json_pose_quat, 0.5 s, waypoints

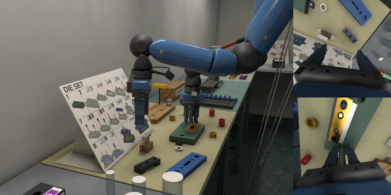R 394 -46 47, 1 0 -100, 97 23 1, 30. L 563 271 163, 0 0 -100, 0 100 0, 94. Base. Camera 441 1158 450, 12 -96 -25, -99 -12 0
{"right": {"position": [0.394, -0.046, 0.047], "rotation": [0.002, 0.620, 0.785, 0.005], "gripper": 0.030}, "left": {"position": [0.563, 0.271, 0.163], "rotation": [0.001, 0.000, 1.000, 0.000], "gripper": 0.094}, "base": [0.000, 0.000, 0.000]}

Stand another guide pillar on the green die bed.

{"right": {"position": [0.403, -0.059, 0.151], "rotation": [0.000, 0.605, 0.797, 0.000]}, "left": {"position": [0.565, 0.271, 0.162], "rotation": [0.000, 0.000, 1.000, 0.000]}}
